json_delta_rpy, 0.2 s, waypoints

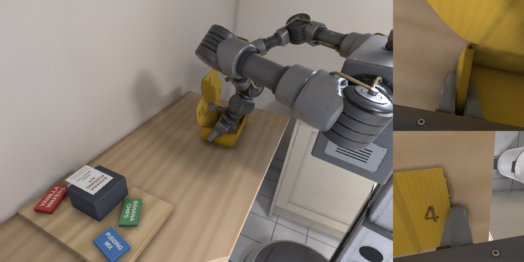R 596 -273 917, 0 0 -100, 36 -93 0, 0. L 523 83 930, 49 14 -86, 28 -96 0, 9. Base. Camera 48 785 1517, 52 -65 -55, -77 -63 3

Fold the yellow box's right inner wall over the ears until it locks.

{"right": {"position": {"x": 1.0, "y": 4.9, "z": -3.2}, "rotation": {"roll": 0.8, "pitch": -2.0, "yaw": 0.5}}, "left": {"position": {"x": 1.3, "y": 1.2, "z": -7.1}, "rotation": {"roll": 0.6, "pitch": -1.7, "yaw": 0.0}, "grip": 0.00}}
